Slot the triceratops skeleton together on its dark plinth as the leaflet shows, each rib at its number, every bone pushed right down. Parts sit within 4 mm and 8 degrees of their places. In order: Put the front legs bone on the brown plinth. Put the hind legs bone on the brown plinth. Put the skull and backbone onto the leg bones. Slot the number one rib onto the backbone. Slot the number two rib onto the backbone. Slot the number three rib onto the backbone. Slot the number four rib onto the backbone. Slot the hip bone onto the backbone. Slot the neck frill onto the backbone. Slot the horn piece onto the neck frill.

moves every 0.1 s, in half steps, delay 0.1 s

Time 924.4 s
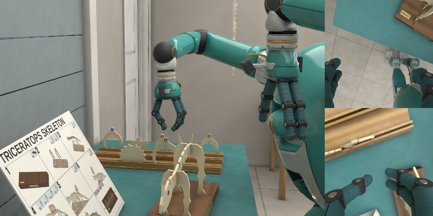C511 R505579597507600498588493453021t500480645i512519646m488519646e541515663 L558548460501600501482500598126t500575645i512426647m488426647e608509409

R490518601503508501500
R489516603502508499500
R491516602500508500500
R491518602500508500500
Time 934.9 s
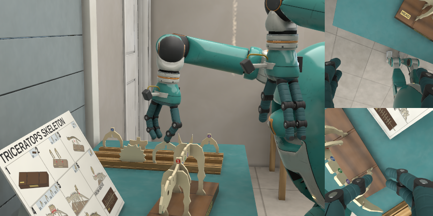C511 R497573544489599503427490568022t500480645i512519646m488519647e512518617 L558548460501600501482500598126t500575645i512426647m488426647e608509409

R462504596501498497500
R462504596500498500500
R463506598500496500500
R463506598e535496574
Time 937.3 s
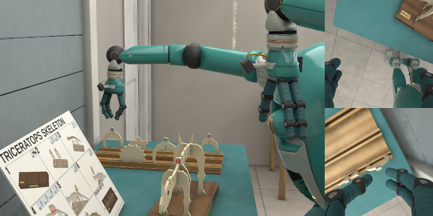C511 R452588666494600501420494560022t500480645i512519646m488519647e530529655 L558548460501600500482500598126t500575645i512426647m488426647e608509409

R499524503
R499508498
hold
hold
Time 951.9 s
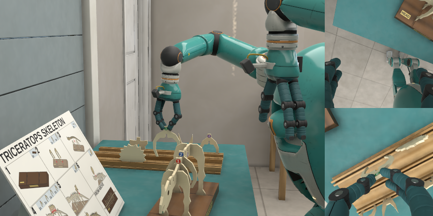C511 R504578611493600502420493560010t500487646i512510648m488519647e551514670 L558548460501600500482500598126t500575645i512426647m488426647e608509409

R506424440
R508438422500504500500
R511454408502504499500
R513464402502504499500e429488433
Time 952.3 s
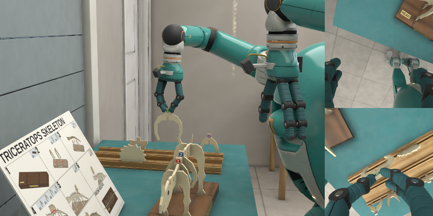C511 R505562596493600502421493561010t500487646i512510648m488519647e539512660 L558548460501600500482500598126t500575645i512426647m488426647e608509409

R513470401500506500500e435482427
R513470401e440482423
R513468401497504499500e446482418
R512470403499504498500e452480411
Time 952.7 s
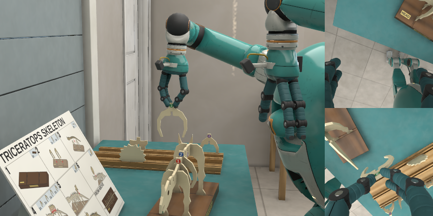C511 R508555574493600502423493564010t500487646i512510648m488519647e526508643 L558548460501600500482500598126t500575645i512426647m488426647e608509409

R512470403500504500500e459478406
R513470401498504501500e470472407
R513470402498506501500
R513470401
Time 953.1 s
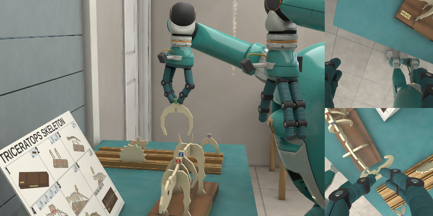C511 R511549553493600502426493567010t500487646i512510648m488519647e518502622 L558548460501600500482500598126t500575645i512426647m488426647e608509409

R513476401500504500500
R512488403500504500500
R510520415498504501500
R508556432
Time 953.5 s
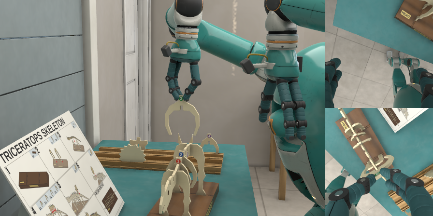C511 R514545531493600503428493569010t500487646i512510648m488519647e516501601 L558548460501600500482500598126t500575645i512426647m488426647e608509409

R504580460498502501500
R502588484e487538488
R502574499e491526504
R501552502e493522503
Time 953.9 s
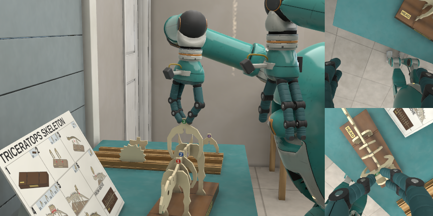C511 R514562524493600503429493570010t500487646i512510648m488519647e514508597 L557548460501600500482500598126t500575645i512426647m488426647e608510409

R500526500
hold
hold
hold
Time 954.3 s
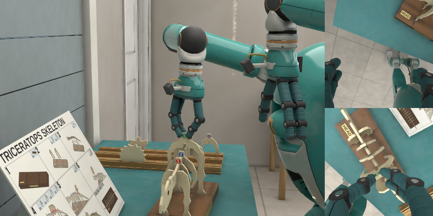C511 R515567524493600502429494570010t500487646i512510648m488519647e513510597 L558548460501600500482500598126t500575645i512426647m488426647e608509409

R500500500501500502500
R498502501500500506500
R500506500
R500508500501500502500
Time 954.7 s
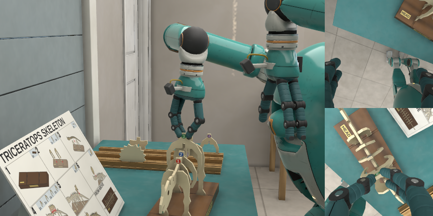C511 R514567524490600502429492570010t500487646i512510648m488519647e513509597 L558548460501600500482500598126t500575645i512426647m488426647e608509409

R500514500
R500518500
R501522502
R501524502
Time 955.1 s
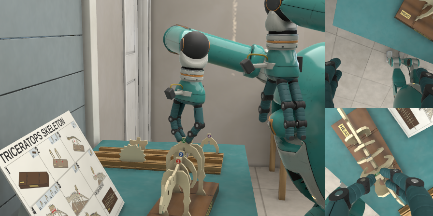C511 R514571524490599503429491570010t500487646i512510648m488519647e513511597 L558548460501600500482500598126t500575645i512426647m488426647e608509409

R500526500
R501524497
R502514499
R500504500
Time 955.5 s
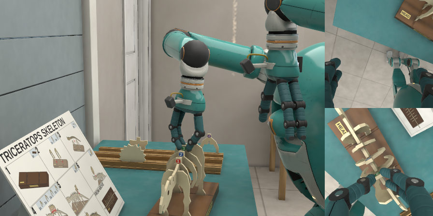C511 R514576524490599503429491570010t500487646i512510648m488519647e512514596 L558548460501600500482500598126t500575645i512426647m488426647e608509409

hold
hold
Rt500500499i500497498
Rt500500499i500499499
Rt500499500i500501500m500501500
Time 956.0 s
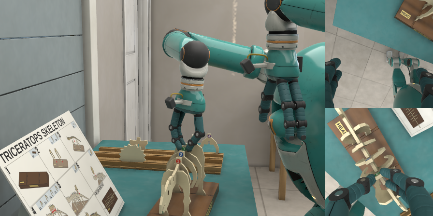C511 R514576524490599502429491570011t500486646i512510648m488519647e512514596 L558548460501600500482500598126t500575645i512426647m488426647e608509409

Rt500499500i500502500m500503500
Rt500498500i500503500m500504500
R500494500t500496500i500504500m500505500
R501476502t500494500i500509499
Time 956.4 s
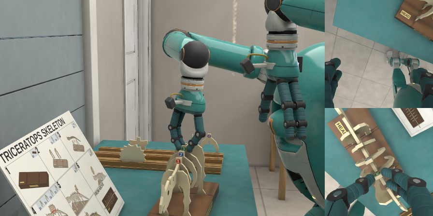C511 R514576524490599503429491570016t500484646i512513648m488522647e512514596 L558548460501600500482500598126t500575645i512426647m488426647e608509409

R500460511500504500500t500496500i500507499m500501500
R500468545497522499500i500504499m500497500
R501484579495540498500m500495500
R501502601495548498500e510492603
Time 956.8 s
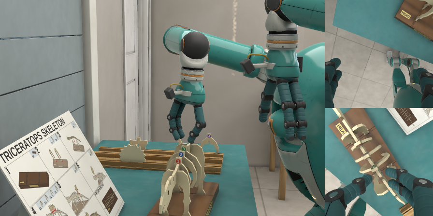C511 R515569530491600502437493578024t500480646i512519647m488523647e513510606 L558548460501600501482500598126t500575645i512426647m488426647e608509409

R502512609497552497500e517498605
R502516609496552495500e526502610
R502518609496552495500
R502516609499554496500
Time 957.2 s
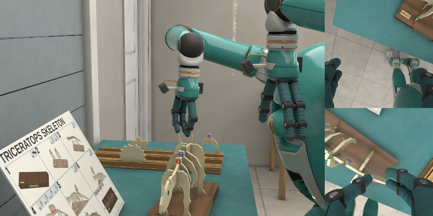C511 R515572554493600501472497596022t500480646i512519647m488519647e519510631 L558548460500600501482500598126t500575645i512426647m488426647e608509409

R502518609499554496500
R501516607499552496500
R503516606498552494500
R507516607498552494500
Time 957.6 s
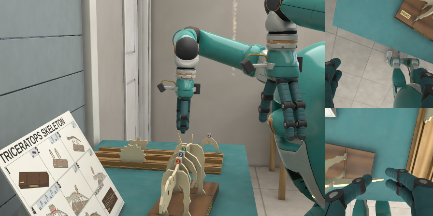C511 R515576578496600501512500599022t500480646i512519647m488519647e532512654 L558548460501600501482500598126t500575645i512426647m488426647e608509409

R512516607500552496500
R518516607500552496500
R524516605500552496500
R534516603500552496500
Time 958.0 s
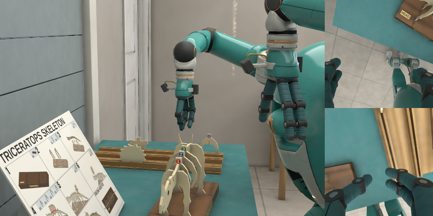C511 R519579602500600500550500587022t500480646i512519647m488519647e553513670 L558548460501600501482500598126t500575645i512426647m488426647e608509409

R541516600501550497500
R546514596503548497500e617498536
R552514594502546495500
R557514591500546496500
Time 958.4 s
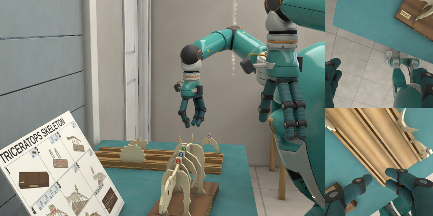C511 R528583623503600500579498562022t500480646i512519647m488519647e580512679 L558548460501600500482500598126t500575645i512426647m488426647e608510409

R559514591503546497500
R555520586503542497500e606494495
R549528577502538495500e584498491
R532536548501524497500
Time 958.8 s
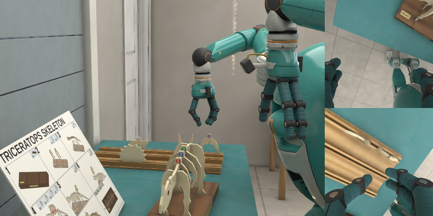C511 R541587643505600499595496532022t500480646i512519647m488519647e603510678 L558548460500600500482500598126t500575645i512426647m488426647e608509409

R512540521502510499500
R501526504
hold
R500502500
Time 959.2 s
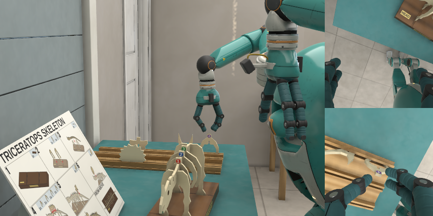C511 R544594647506600499597494525022t500480646i512519647m488519647e604509677 L557548460501600500482500598126t500575645i512426647m488426647e608509409

hold
hold
R500510500
R503520501
